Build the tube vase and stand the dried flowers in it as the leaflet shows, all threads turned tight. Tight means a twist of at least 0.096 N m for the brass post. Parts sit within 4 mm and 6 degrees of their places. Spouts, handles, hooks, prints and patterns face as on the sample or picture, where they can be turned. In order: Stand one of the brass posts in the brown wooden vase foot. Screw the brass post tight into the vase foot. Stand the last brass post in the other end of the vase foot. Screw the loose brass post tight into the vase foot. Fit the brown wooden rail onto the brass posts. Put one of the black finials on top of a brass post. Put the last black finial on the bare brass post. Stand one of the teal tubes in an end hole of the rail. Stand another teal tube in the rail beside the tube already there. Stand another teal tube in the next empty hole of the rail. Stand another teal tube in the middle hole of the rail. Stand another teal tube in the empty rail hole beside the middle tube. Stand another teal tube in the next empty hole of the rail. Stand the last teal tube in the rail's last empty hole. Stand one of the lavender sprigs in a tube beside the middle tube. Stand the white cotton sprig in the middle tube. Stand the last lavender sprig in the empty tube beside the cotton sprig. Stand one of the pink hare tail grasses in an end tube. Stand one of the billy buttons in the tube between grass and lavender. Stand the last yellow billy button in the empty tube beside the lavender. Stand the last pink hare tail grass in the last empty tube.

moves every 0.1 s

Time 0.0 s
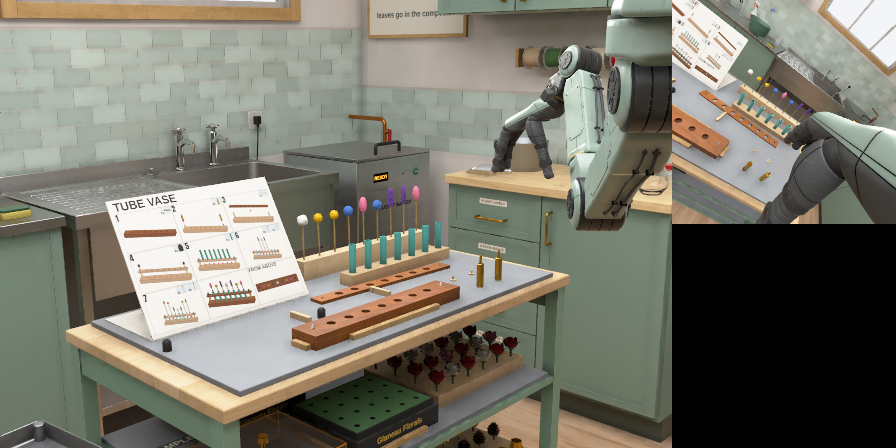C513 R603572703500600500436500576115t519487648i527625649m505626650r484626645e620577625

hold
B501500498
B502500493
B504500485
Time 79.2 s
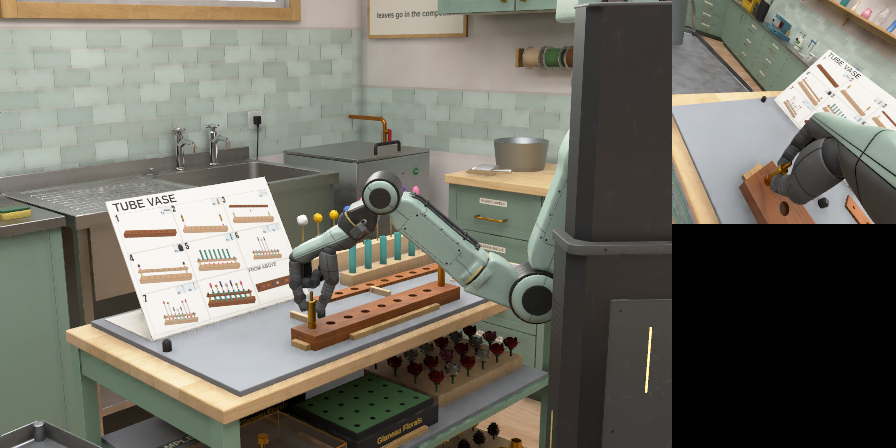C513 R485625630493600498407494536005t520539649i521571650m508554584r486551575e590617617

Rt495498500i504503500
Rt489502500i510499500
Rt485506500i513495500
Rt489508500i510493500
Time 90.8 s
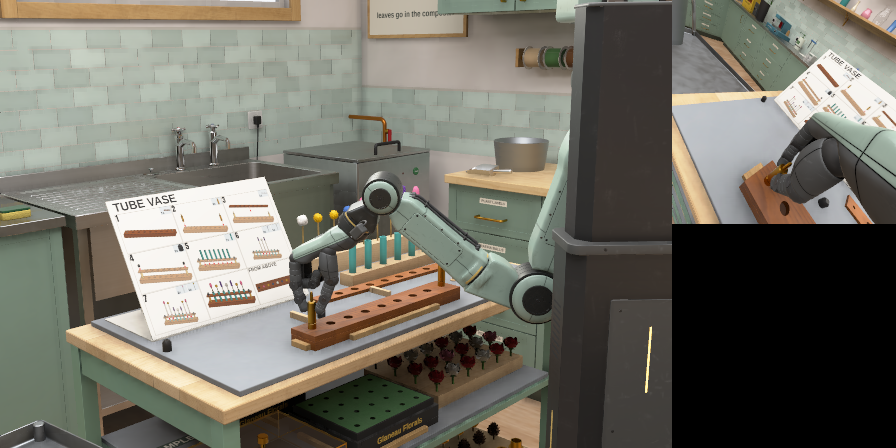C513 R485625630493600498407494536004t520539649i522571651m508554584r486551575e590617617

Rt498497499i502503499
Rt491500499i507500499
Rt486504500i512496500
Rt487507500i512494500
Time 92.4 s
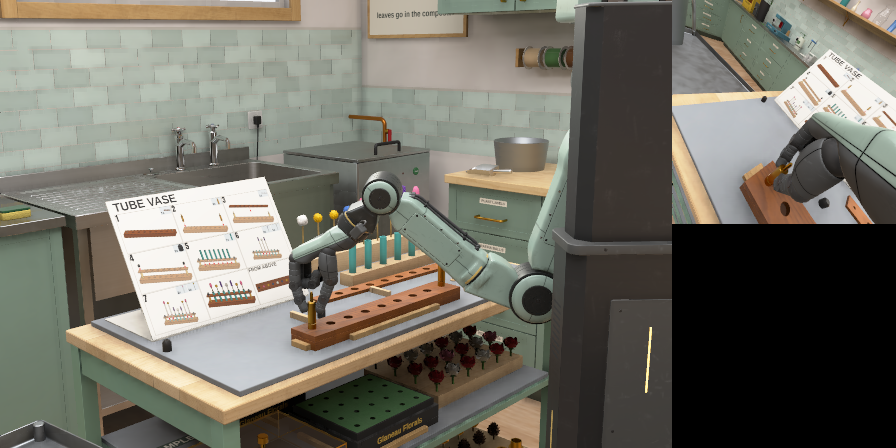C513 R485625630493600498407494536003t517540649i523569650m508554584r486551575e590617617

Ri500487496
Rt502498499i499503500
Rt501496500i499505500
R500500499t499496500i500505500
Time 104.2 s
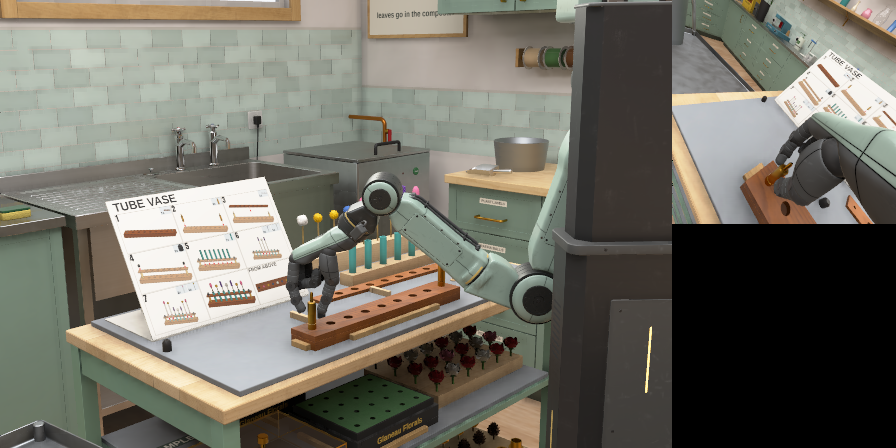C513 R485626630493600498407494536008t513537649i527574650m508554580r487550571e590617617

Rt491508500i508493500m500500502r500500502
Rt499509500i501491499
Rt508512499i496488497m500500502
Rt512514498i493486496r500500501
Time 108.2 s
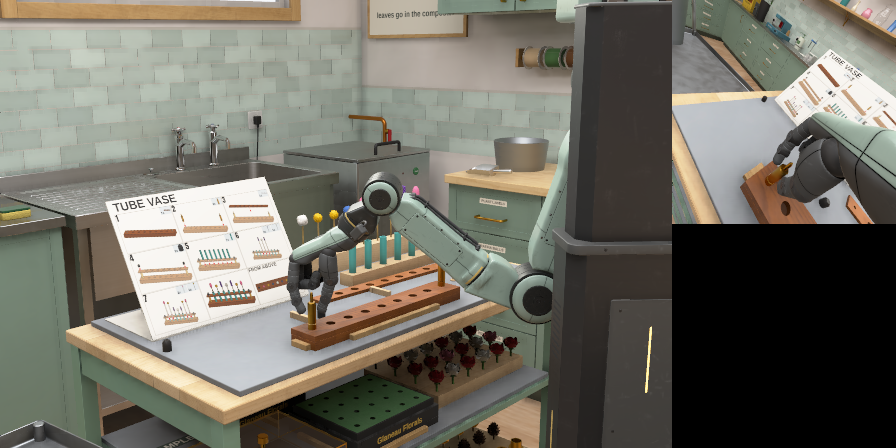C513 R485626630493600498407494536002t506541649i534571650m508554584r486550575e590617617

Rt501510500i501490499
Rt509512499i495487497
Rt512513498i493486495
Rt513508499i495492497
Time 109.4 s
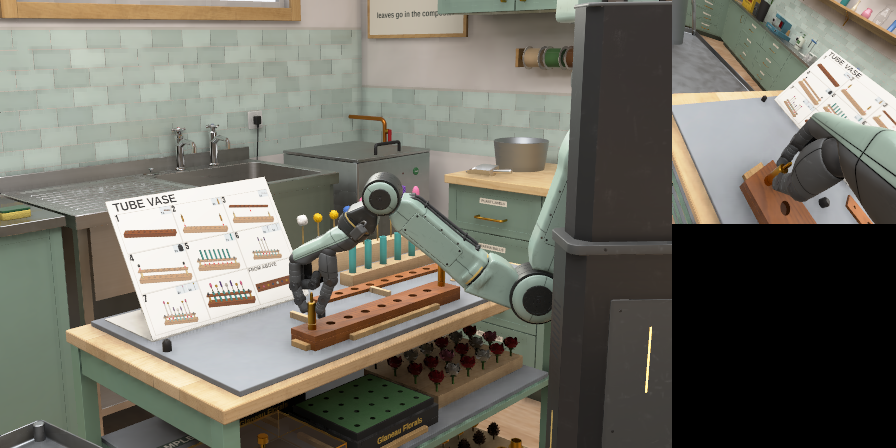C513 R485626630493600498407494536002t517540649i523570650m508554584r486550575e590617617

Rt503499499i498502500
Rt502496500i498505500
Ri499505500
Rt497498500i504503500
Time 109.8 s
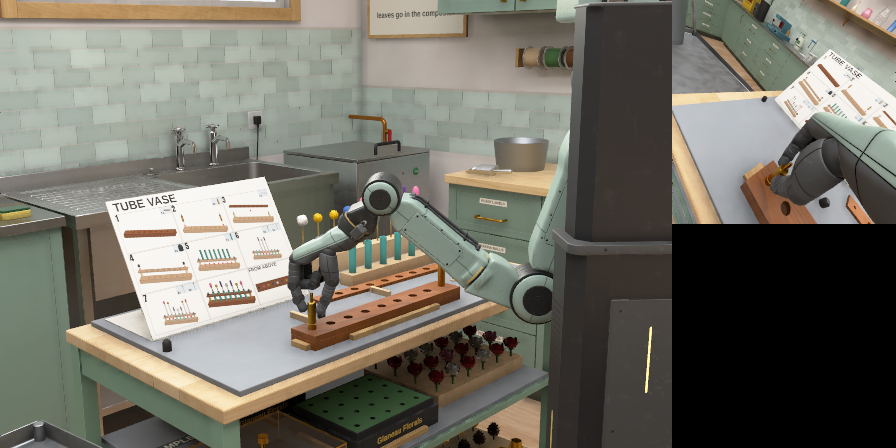C513 R485626630493600498407494536008t520537649i521574650m508554584r486550575e590617617

Rt490501500i510499500
Rt486506500i513495500
Rt488508500i511493500
Rt496509499i503492499
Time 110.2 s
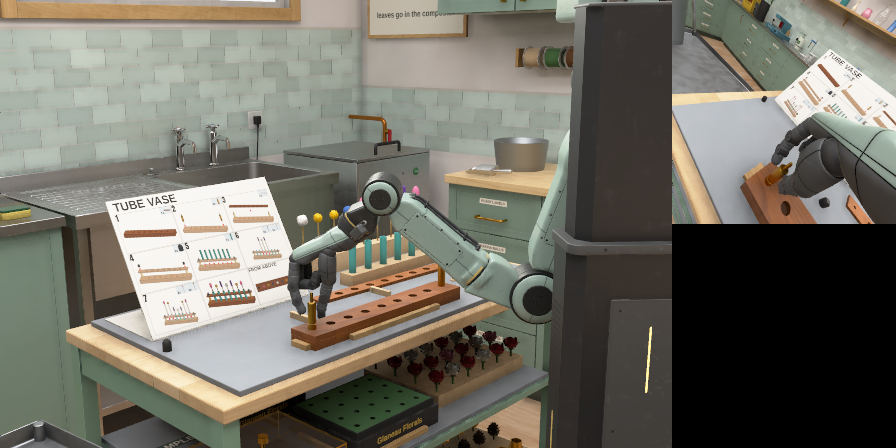C513 R485626630493600498407494536002t506541649i535570650m508554584r486550575e590617617

Rt506512499i496489498
Rt512513498i493486496
Rt514508499i495491497
hold
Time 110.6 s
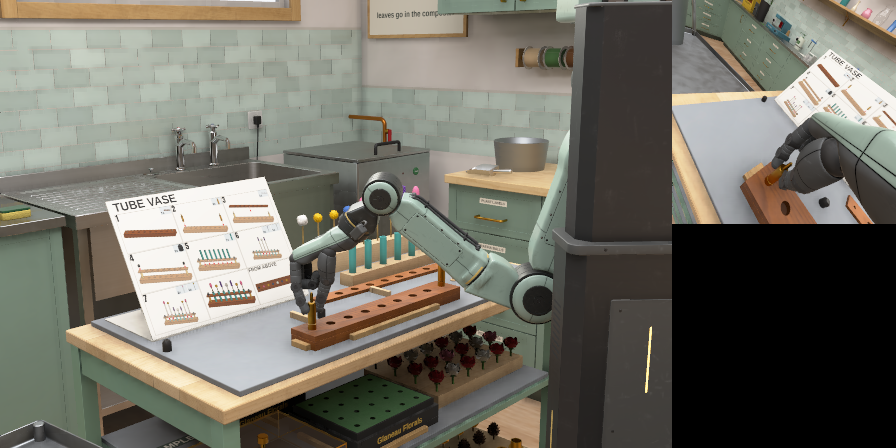C513 R485626630493600498407494536000t508546649i531565650m508554584r486550575e590617617

Ri496492496
Rt513510498i496491496
Rt513511496i495490495
Rt513512496i495489495
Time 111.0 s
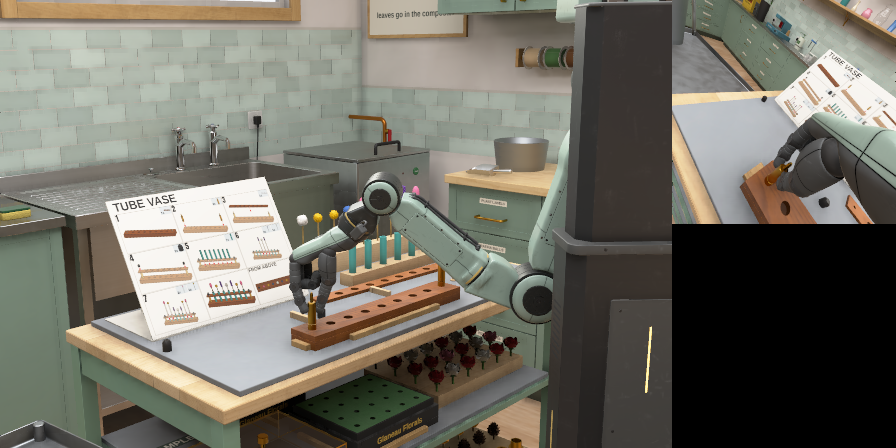C513 R485626630493600498407494536000t511543649i528568650m508554584r486550575e590617617

Rt513513496
Rt513515495i497487495
hold
Rt505500499i498501500
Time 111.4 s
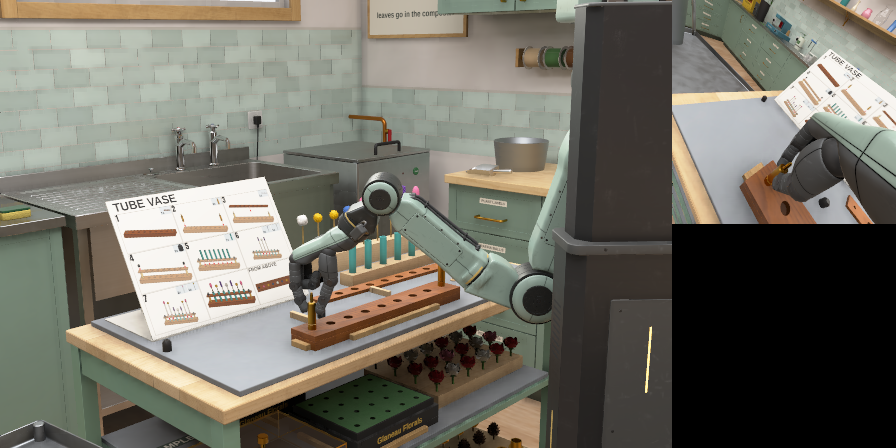C513 R485626630493600498407494536002t517540649i522570650m508554584r486550575e590617617

Rt503497500i499504500
Rt503496500i499506500
Rt500497500i502504500
Rt492500500i507501500
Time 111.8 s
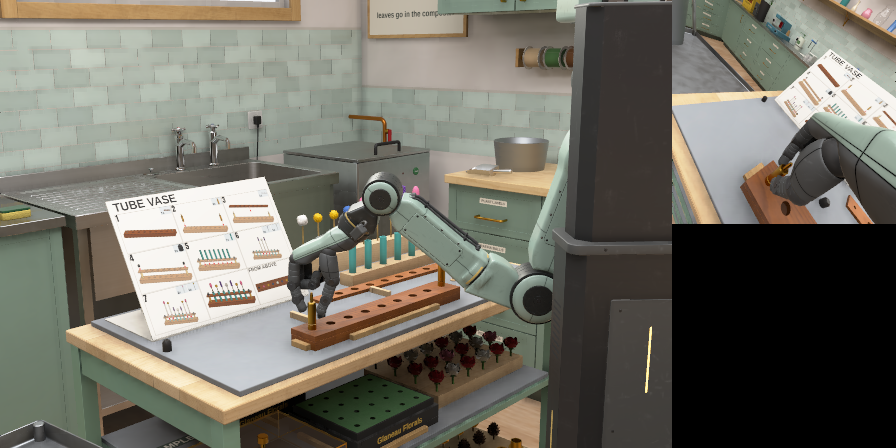C513 R485626630493600498407494536009t519536649i522575650m508554584r486550575e590617617

Rt487504500i512496500
Rt486508500i512493500
Rt493509499i507492499
Rt503511499i499490498
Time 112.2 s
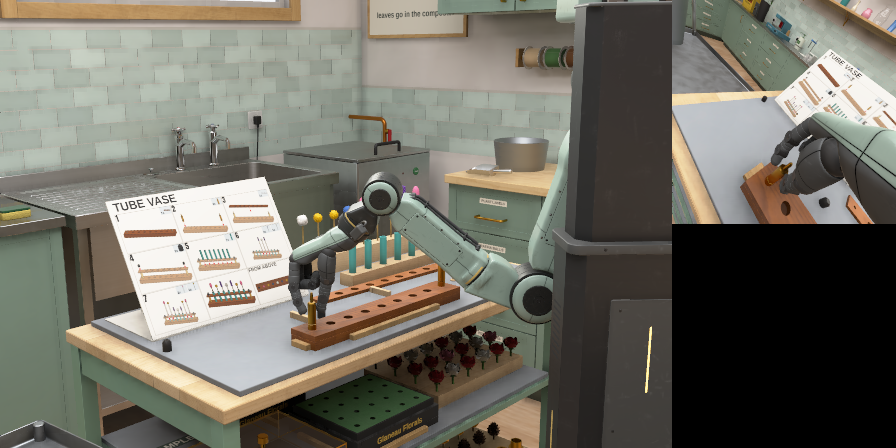C513 R485626630493600498407494536000t504542649i535569650m508554584r486550575e590617617

Rt511513498i494487496
Rt512513498i493486496
Rt513507499i496492497
hold
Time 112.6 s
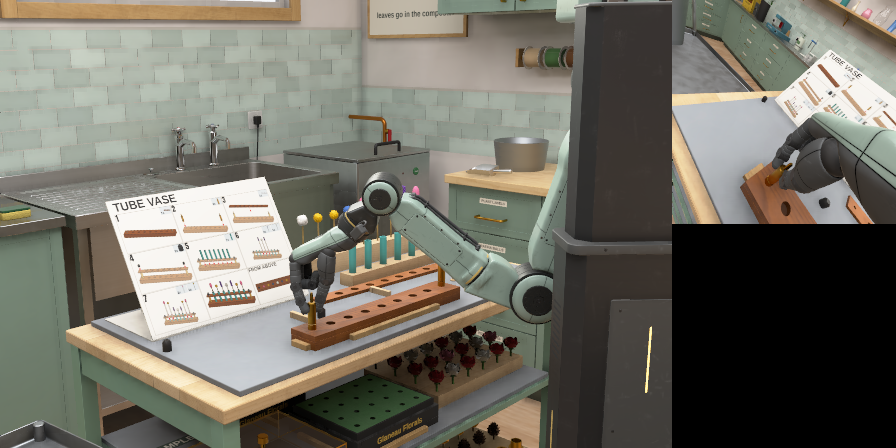C513 R485626630493600498407494536000t508547649i531565650m508554584r486550575e590617617

Rt513508498i496492496
Rt513509498i495491496
Rt514509497
Rt515511496i496490495
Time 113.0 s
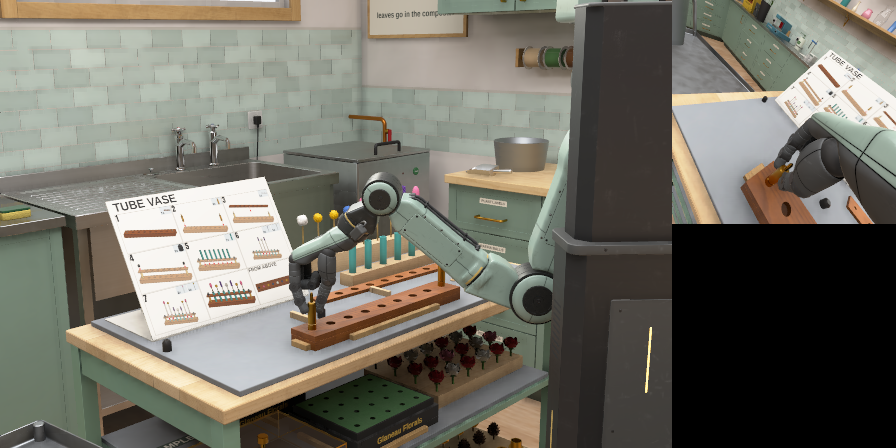C513 R485626630493600498407494535000t509544648i527567650m508554584r486550575e590617617

Rt516512496i497489495
Rt516513496i497489495
Ri499488496
Rt511496501i497505501
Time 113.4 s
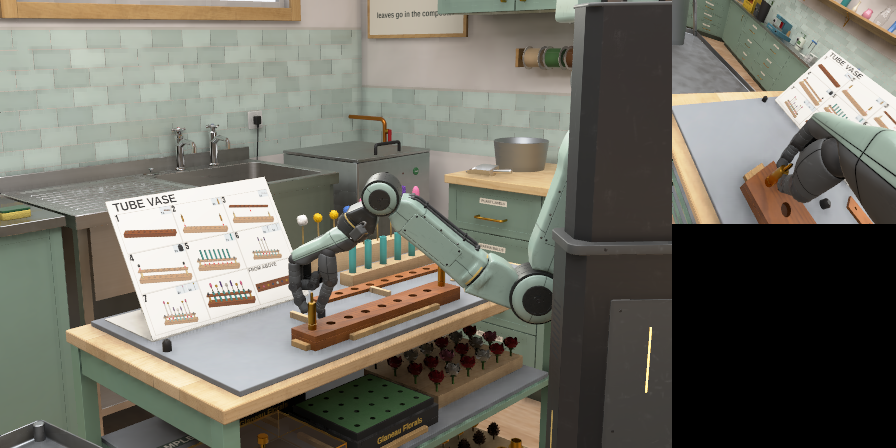C513 R485626630493600498407494535000t510542648i522569650m508554584r486550575e590617617

Rt511493501i498507501
Rt507494501
Rt498498500i505503500
Rt489503500i510498500
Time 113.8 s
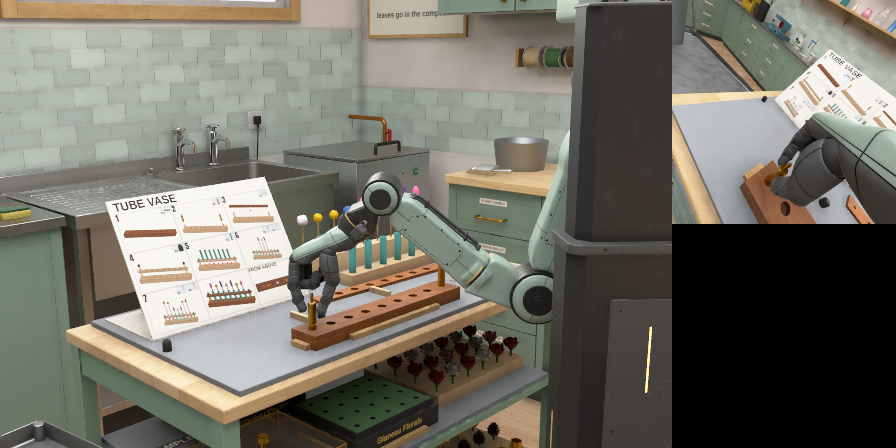C513 R485626630493600498407494536009t517536649i524574650m508554584r486550575e590617617

Rt486507500i513494500
Rt490508500i509493500
Rt499509499i503492498
Rt508512499i496488497
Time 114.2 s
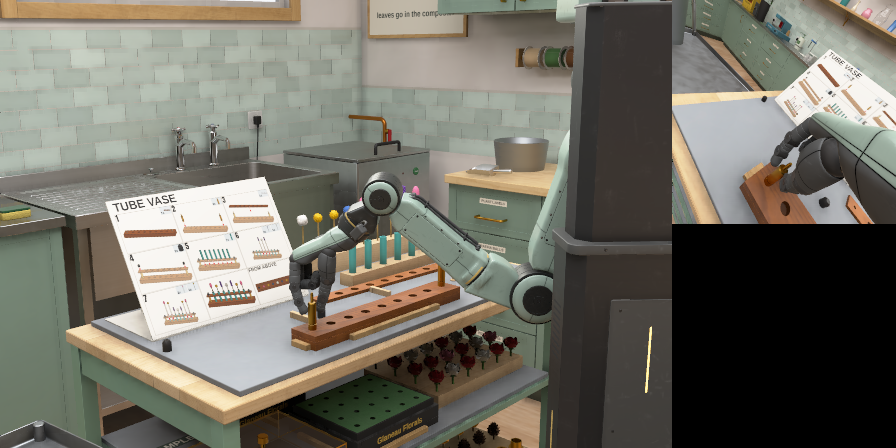C513 R485626630493600498407494536000t505544649i535567650m508554584r486550575e590617617

Rt512513498i494486495
Rt513508499i495491497
hold
Rt513508498i495492496
Rt514509498
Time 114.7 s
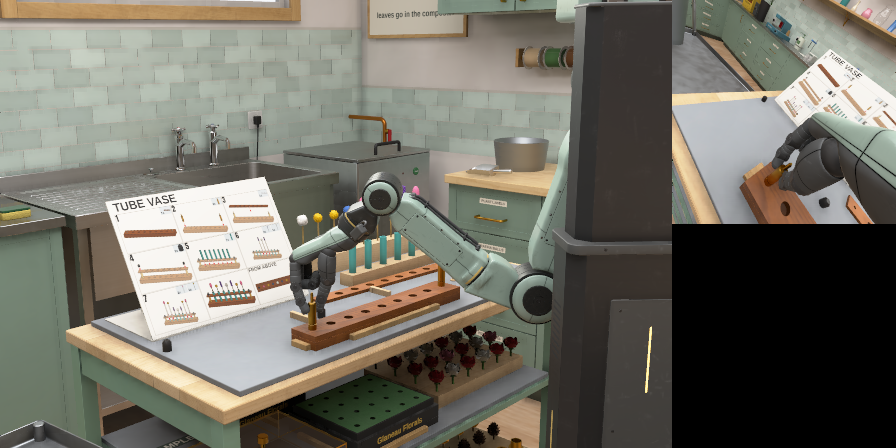C513 R485626630493600498407494536000t508546649i531564650m508554584r486550575e590617617

Rt515510497i495491496
Rt516511497i495491496
Rt517511497
Rt518512497i497490496
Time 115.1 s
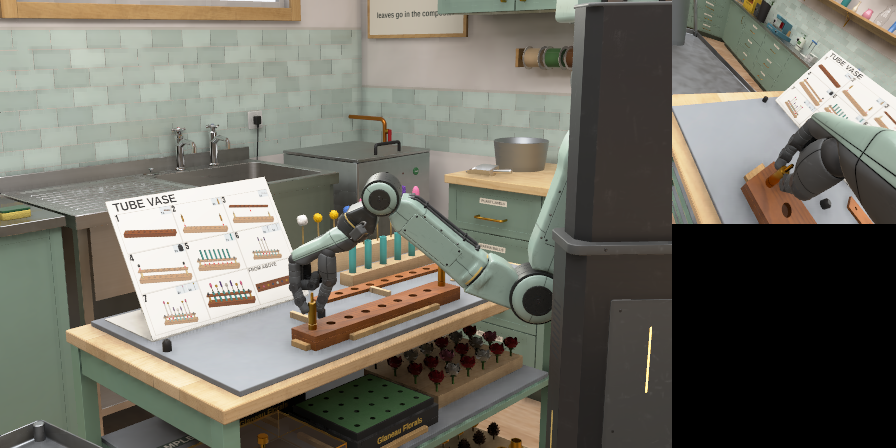C513 R485626629493600498407494535000t506544648i525566649m508554584r486550575e590617617

Rt518513496
Rt515512497i499492496
Rt514504500i498499499
Rt512495501i498507500
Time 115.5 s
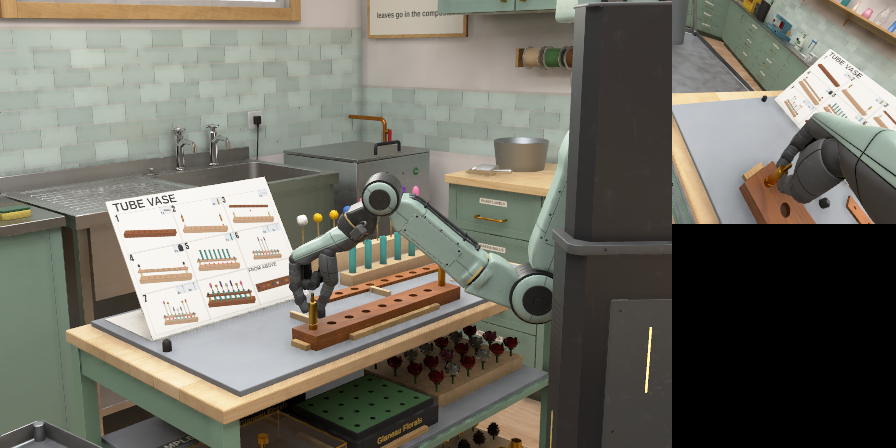C513 R485626630493600498407494535000t509542648i523567649m508554584r486550575e590617617

Rt510493501i498508501
hold
Ri500503500
hold
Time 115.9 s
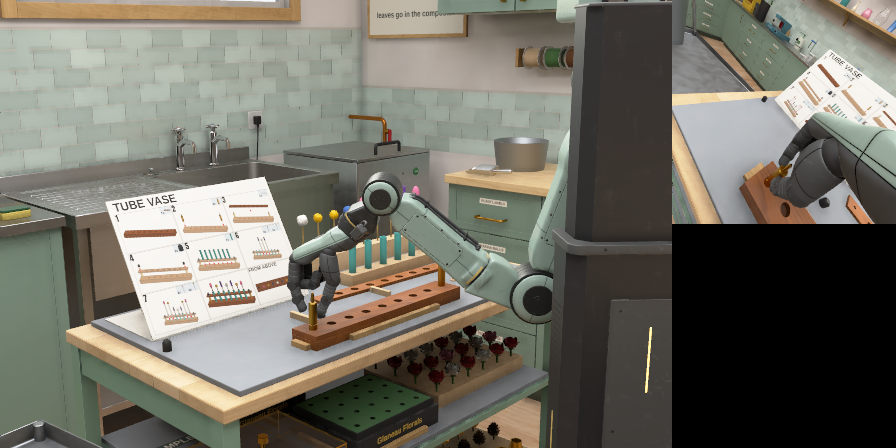C513 R485626630493600498407494536010t519535649i521575650m508554584r486550575e590617617

Rt499500500
Rt500501500m500500501
Ri499501501m500499505r500499504
Rr500499505
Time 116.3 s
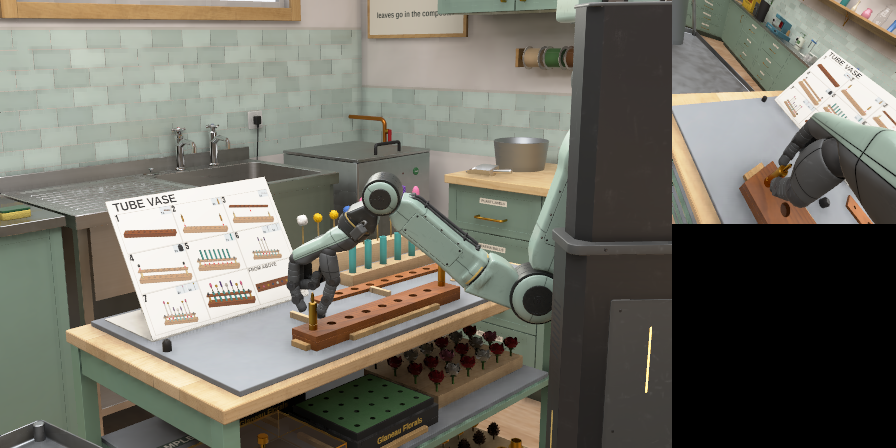C513 R485626630493600498407494536010t519536649i521576650m508553586r487549576e590617617

R500498500t500498500i499503500m499499504
R500485500t500495500i499505500
R500471501t500496500
R501461503500501500500
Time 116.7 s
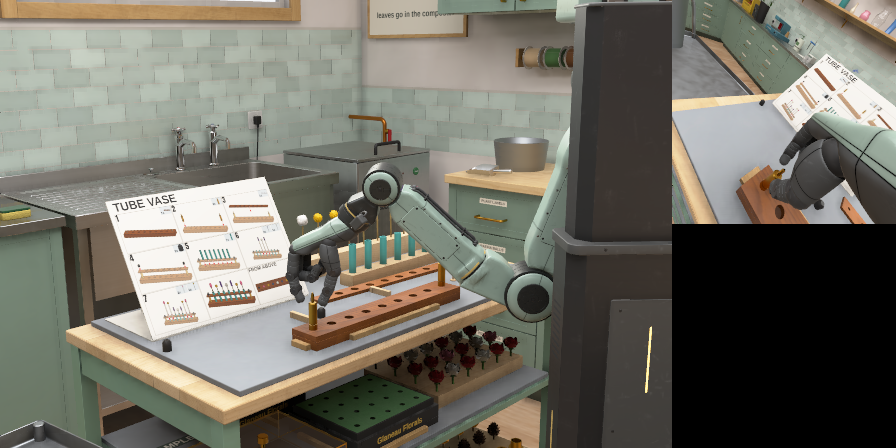C513 R485619630493600498407494536015t519532649i520580650m508553590r487549580e587616617

R503458507499503499500i500501500
R509470519498507499500
R515487532496511500500
R521499542495515500500
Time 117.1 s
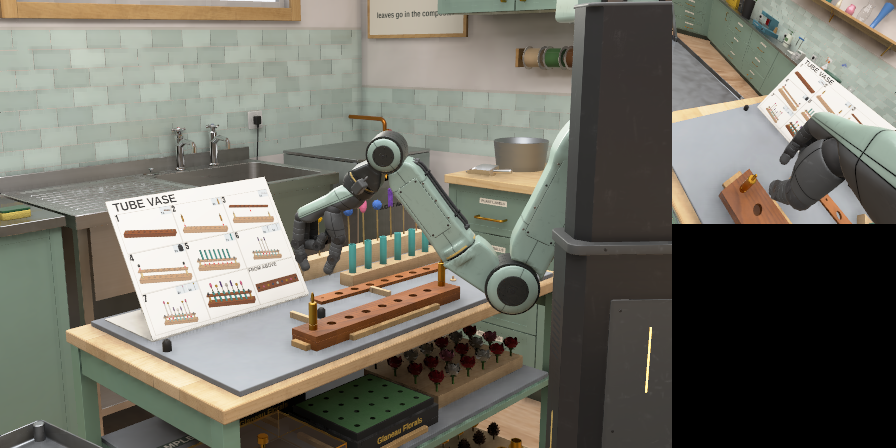C513 R488607636493600497410495543016t519531649i520580650m508553590r487549580e580614621

R524505548495517500500
R524508549495518500500
R524508549495518500500
R524508550495518500500
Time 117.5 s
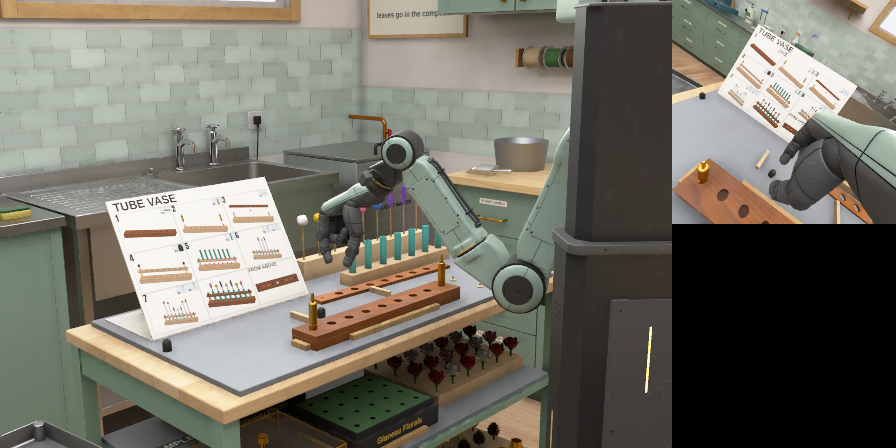C513 R500609659490599489426500568016t519531649i520580650m508553590r487549580e586615627

R525508550496518500500
R525508549496518500500
R524508549495518500500
R524508549495518500500
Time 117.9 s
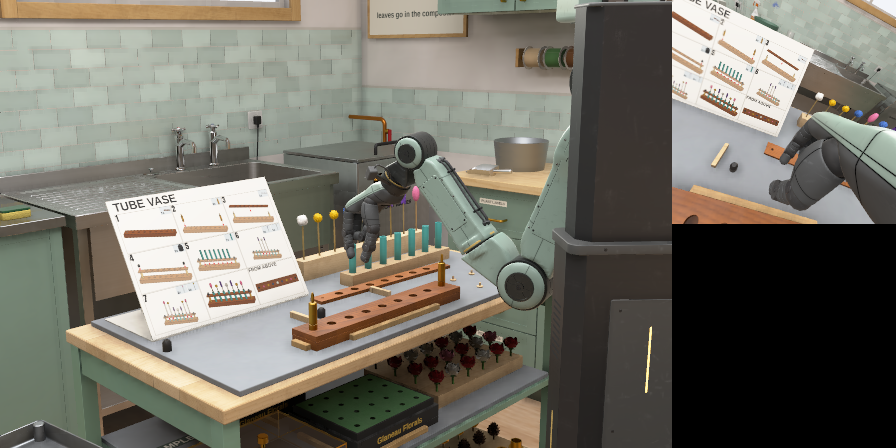C513 R511613681485598484447506585016t519531649i520580650m508553590r487549580e591616632

R524508549496518500500
R524508549496518499500
R525508549495518499500
R525508550495518500500
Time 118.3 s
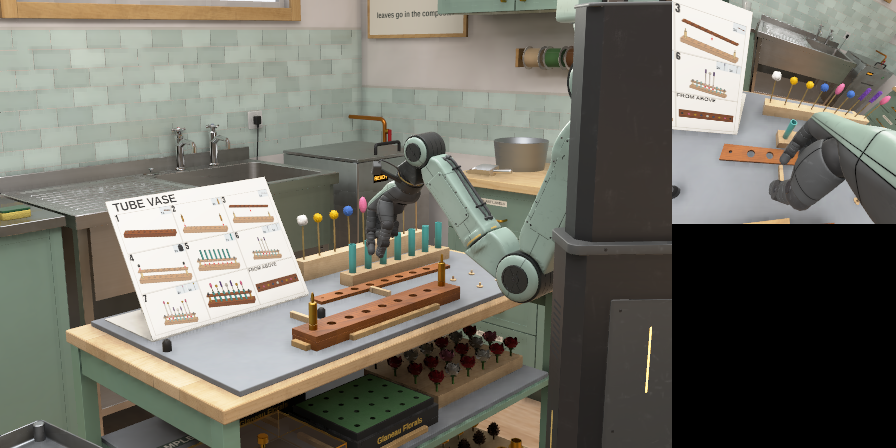C513 R522616702480596481472514595016t519531649i520580650m508553590r487549580e592614640

R524508550496518500500
R524509549496518500500
R523511547496518500500
R519520539497515500500
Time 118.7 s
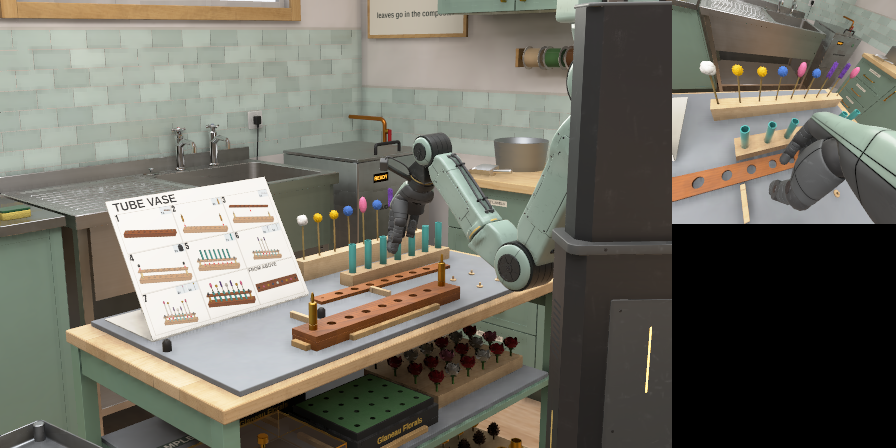C513 R533620724474594479499521598016t519531649i520580650m508553590r487549580e593612649

R515529529498511500500
R509530516499506500500
R503525506
R500515501501501500500
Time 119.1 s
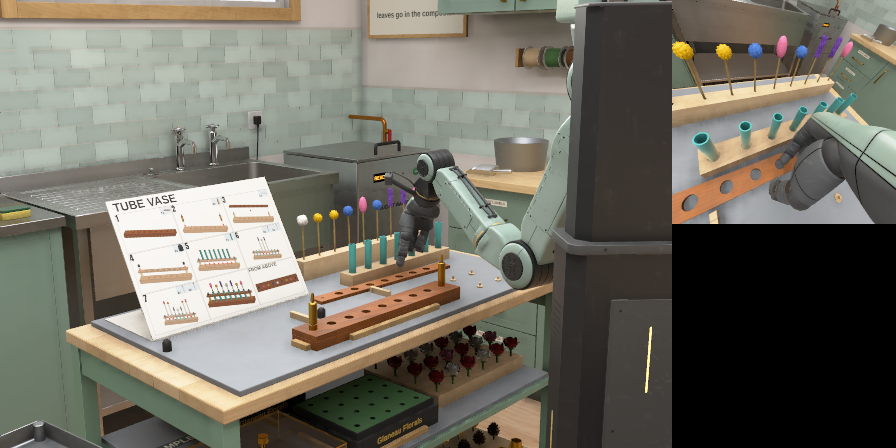C513 R538631732472593479509525597016t519531649i520580650m508553590r487549580e596612650

hold
hold
hold
R499507500
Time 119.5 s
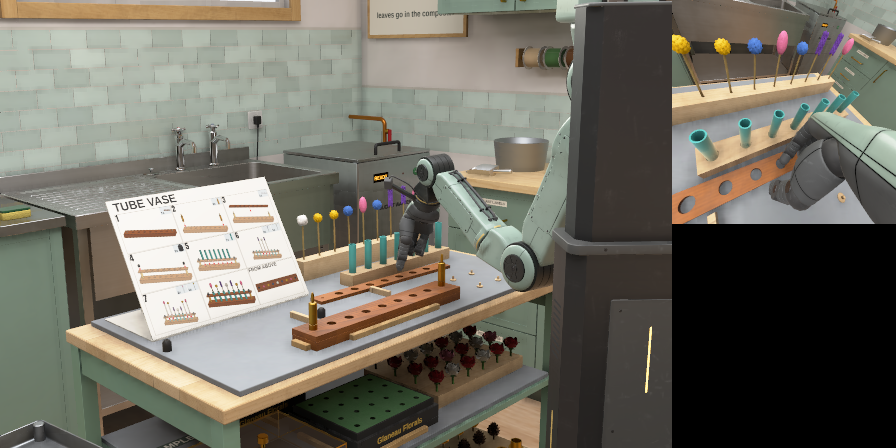C513 R537633732471594480510524597016t519531649i520580650m508553590r487549580e596613649

R499513500500500499500
R500513500
R502510502
R509505508
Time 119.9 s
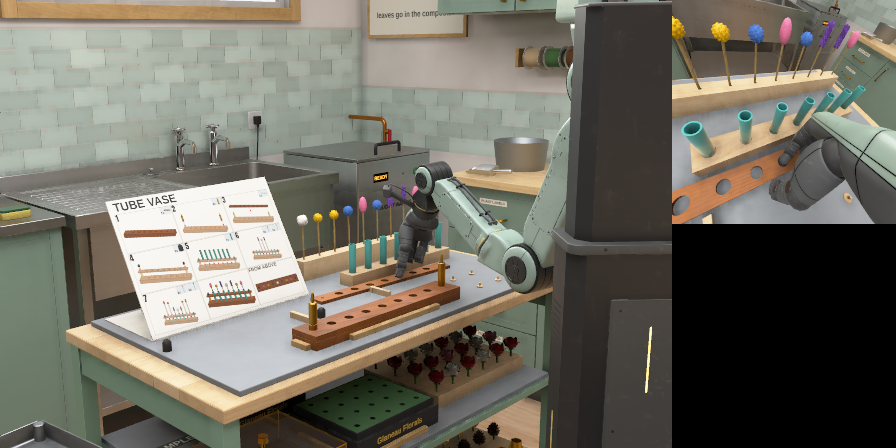C513 R538639733472594480510524597016t519531649i520580650m508553590r487549580e597613648

R517501516
R523500521
R525501522i499503500
R525501522500500500500
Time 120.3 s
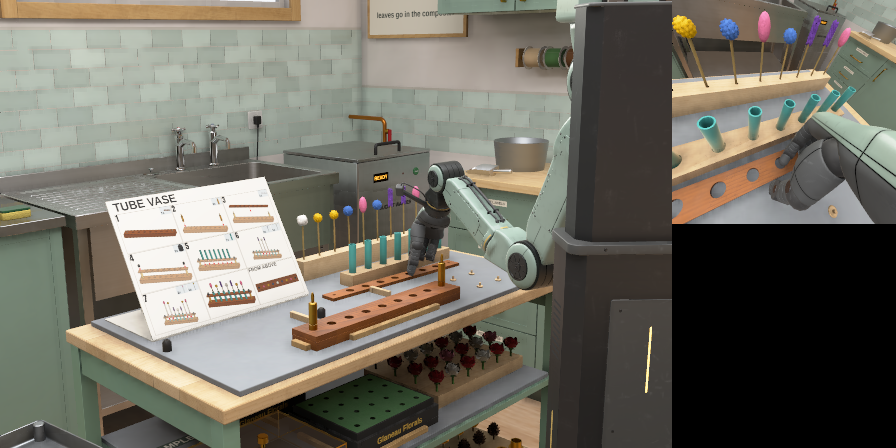C513 R546639740472594480509524597014t519531649i521577649m507552589r487549580e600612651

R525500523i498506501
R525500523i498507501
R525501523
R524501523i498507501
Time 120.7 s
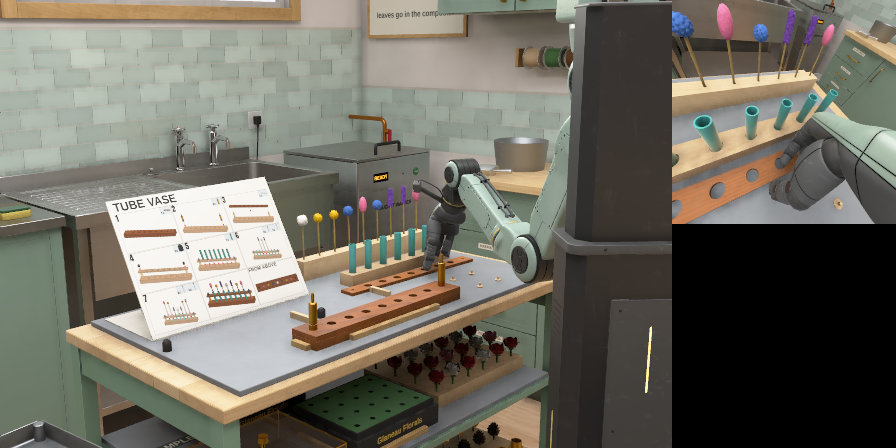C513 R557639750472594479509524597014t519531649i521577649m507552589r487549580e603611657

R525501523i498508502
R525501523i498508502
R525501523i498509502
R525502523i498509501
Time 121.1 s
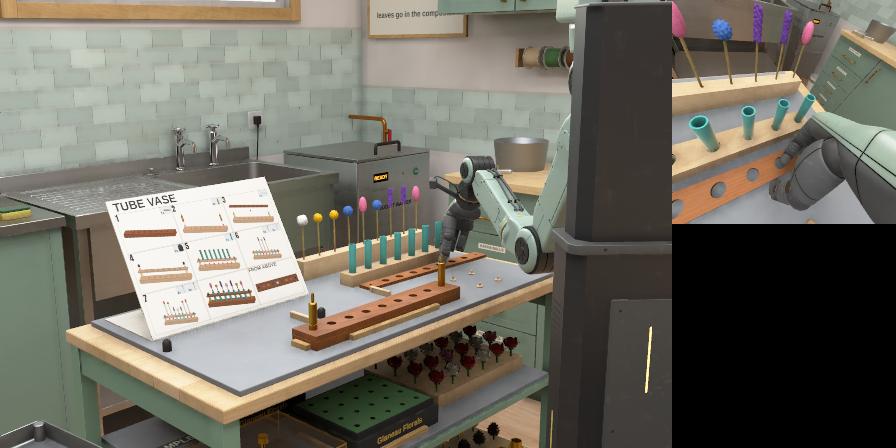C513 R567638759472594480509524597015t519531649i520579650m507552589r487549580e606608663

R525502523
R525502522
R525502523
R525502523i498508501
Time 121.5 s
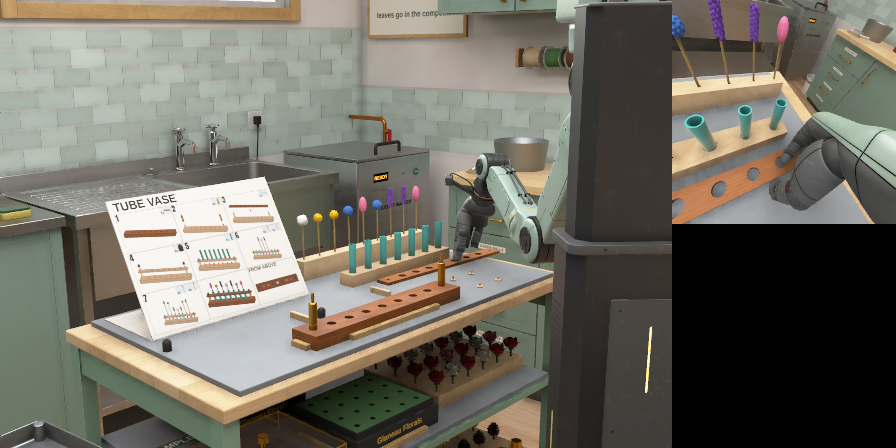C513 R580638770472594480509524597016t519531649i520580650m507553590r487549580e610604670

R525502523
R524502523
R524502523
R525502523
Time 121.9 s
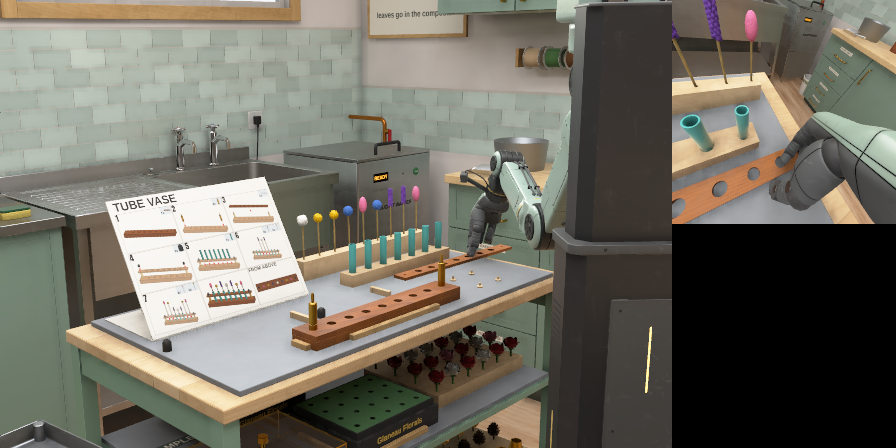C513 R590638779472594479509524597016t519531649i520581650m507553590r487549580e614599678

R524502522
R521502519
R517502515
R509502509
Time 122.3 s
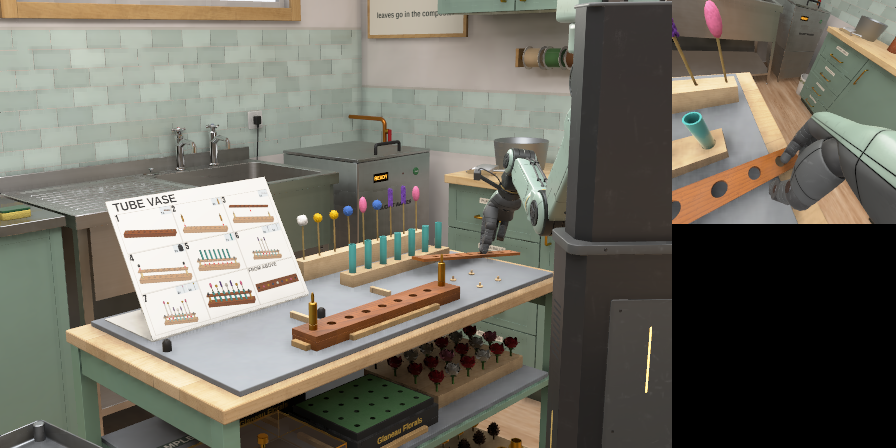C513 R600638787472594479509524597019t519531649i519586651m507553590r487549580e618593685

Ri500499499
Ri500496499
Ri500495499
Ri500496500
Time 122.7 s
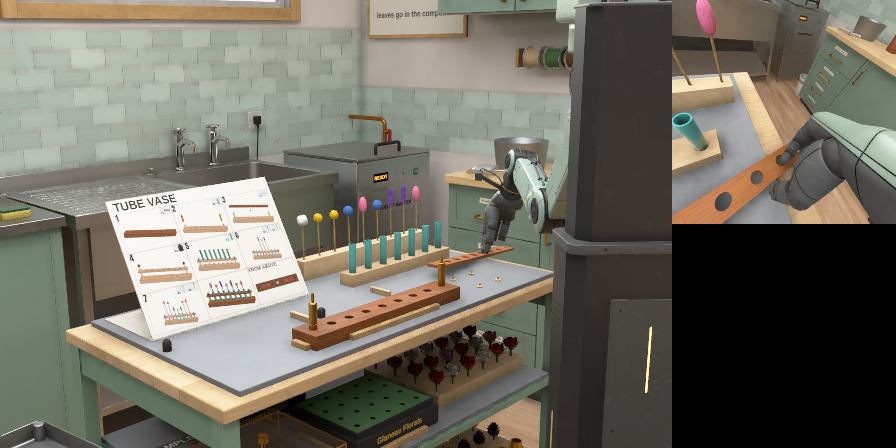C513 R601639788472594480510524597017t519531649i520583650m508552589r487549580e619593685

Ri500497500
hold
R500496500t500496500i499503500
R500488500t500493500i499508500
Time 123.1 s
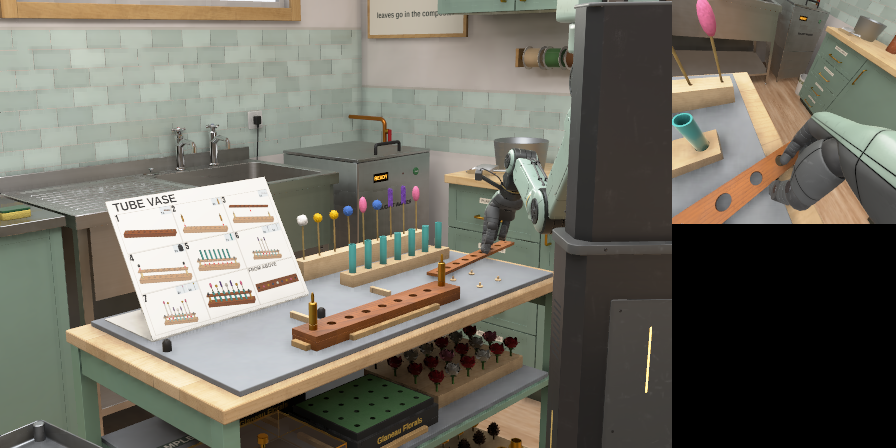C513 R601639788472594480510524597016t519531649i520581650m508552589r487549580e619593685

R500484500t500490500i499511500
R500485500t501489500i500511500
R500489500t501491500i500508500
R500495500
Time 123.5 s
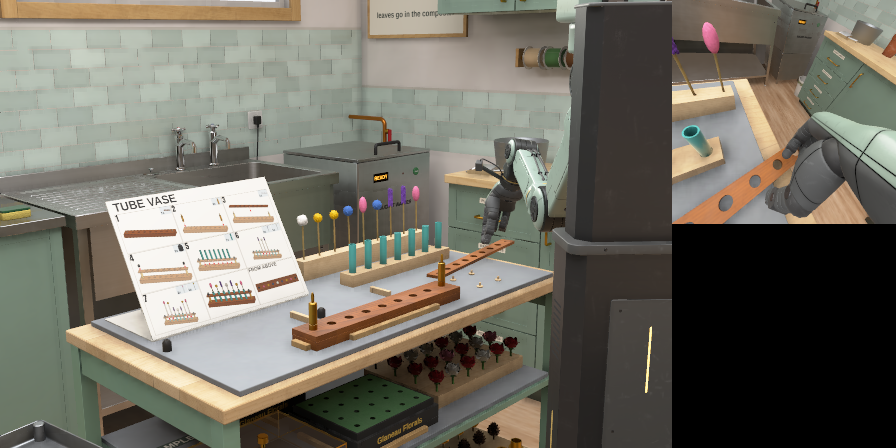C513 R601632788472594480510524597036t520518649i520594650m507552589r487549580e618592686

hold
Rt500499500
hold
Rt500499500i500502500m500500501
Rt499493501i501509501m500500512
Rt499483501i505519501m499517540
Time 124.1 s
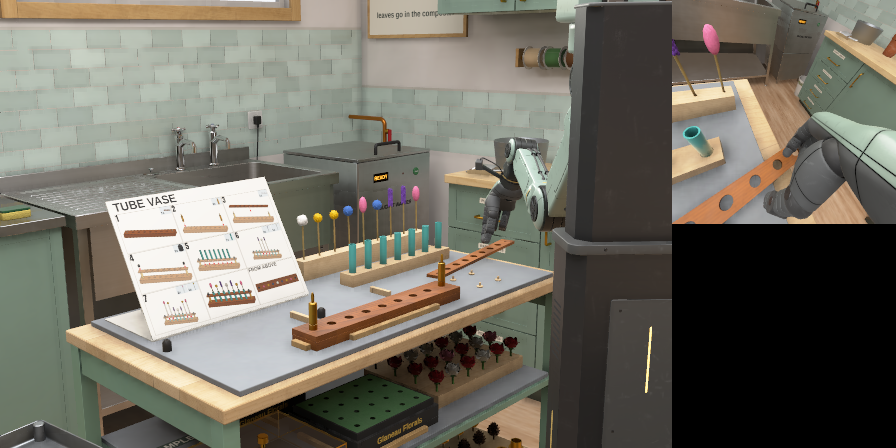C513 R601632788472594480510524597040t520515649i520597650m507552590r487549580e619591686

Rt500476499i507521500m499543555
Rt500479498i508516499m501567545
Ri507511498m502556520
Ri504506498m502530502
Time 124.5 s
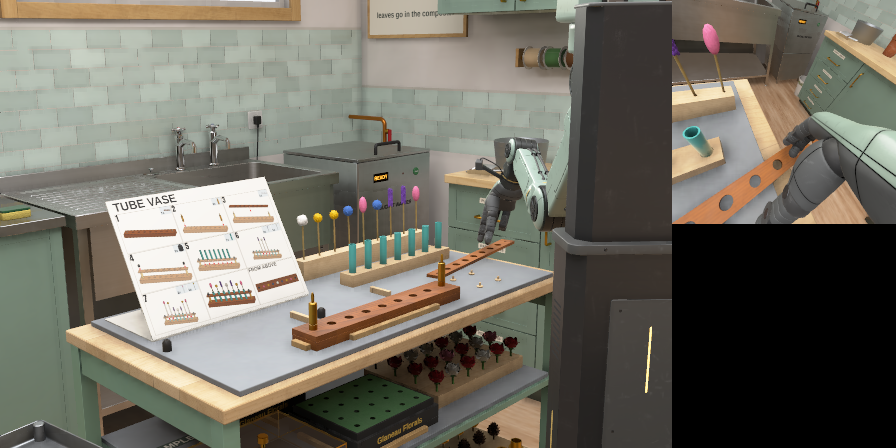C513 R601632788472594480510524597110t519489648i529622650m508613651r487549580e619591686

Rm501512499
hold
hold
hold
hold
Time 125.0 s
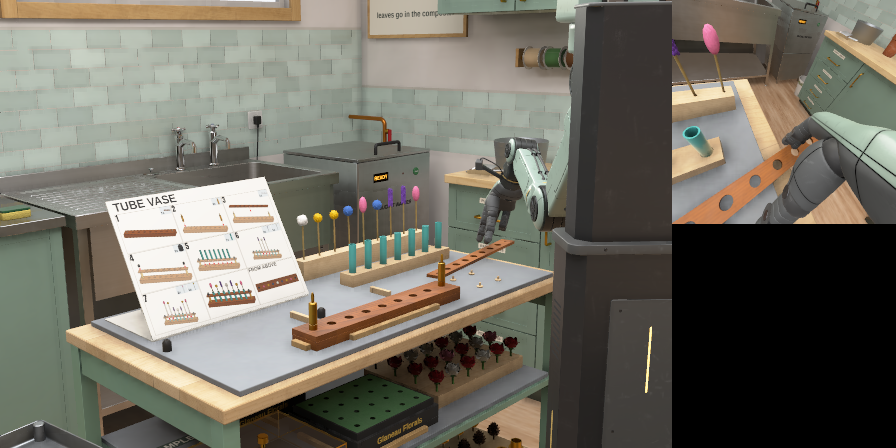C513 R601632788472594480510524597115t519487648i530620651m508625650r487549580e619591686

R500499502503492499500t500505501i501503499
R500498504506485497500t500508501i501499499m500496500
R500498504506483496500t500511501i501496499m500493500
R499499504506483496500t500511500i500494499m500490500
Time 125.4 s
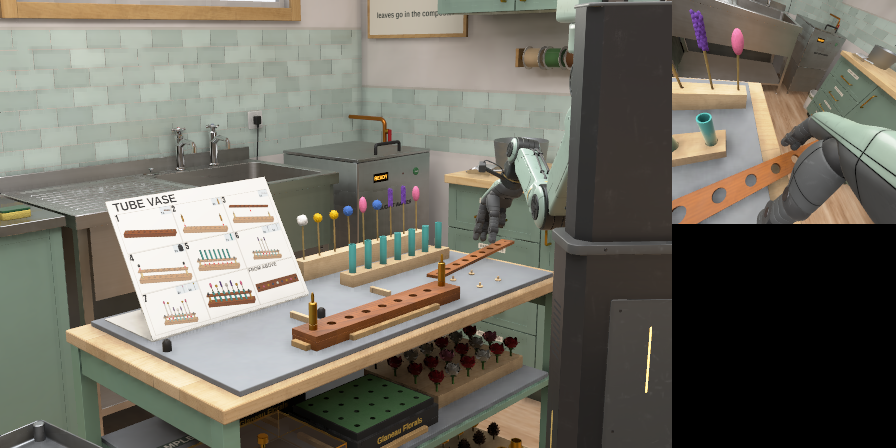C513 R601631790481596482489516598101t519497649i531615652m508620650r487549580e619591687

R499499505507483497500t500511500i500495498m500489500
R500498504507483497500t500511500i500494499m500489500
R500498504506483497500t500511500i500492500m500489500
R500499504506483497500t500506500i500490500m500489500
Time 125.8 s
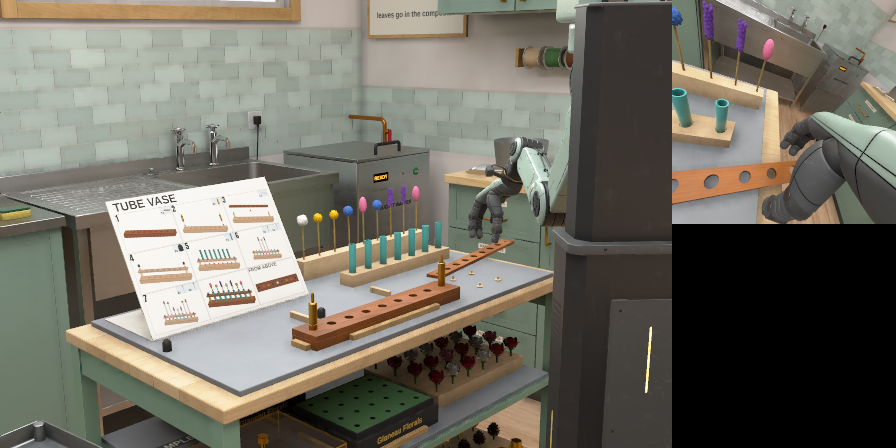C513 R601631792490599488464508593076t519511649i531607650m508606650r487549580e620589688

R500499504507483496500t500504500i500489500m500489500
R500500503507483496500t500503500i500496500m500495500
R500504503506483497500i500496500m500496500
R501508504506484497500t500499500i500500499m500499500
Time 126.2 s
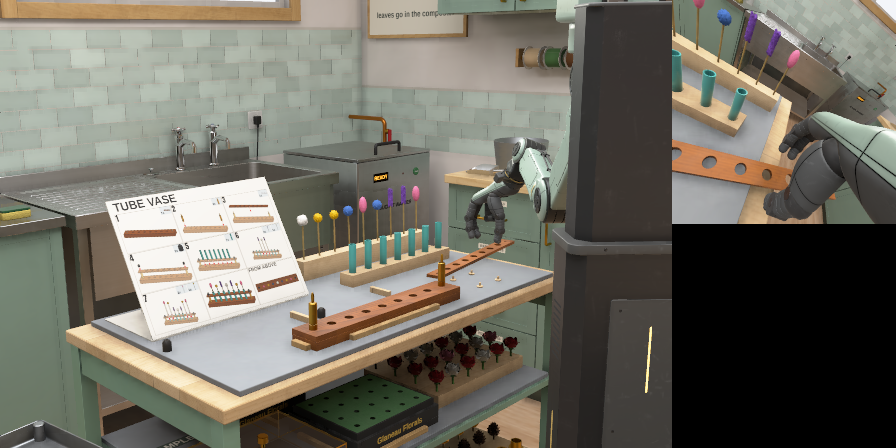C513 R601631794497600495444503583066t519514649i531599650m508598650r487549580e621588690

R501514503505489498500t500502500i500497500m500497500r500500499
R500518501503494499500t500501500i500499500m500499500r500500501
R500513500501497499500m500499500r500499500
Rt500507500i500496500m500496499r500500499
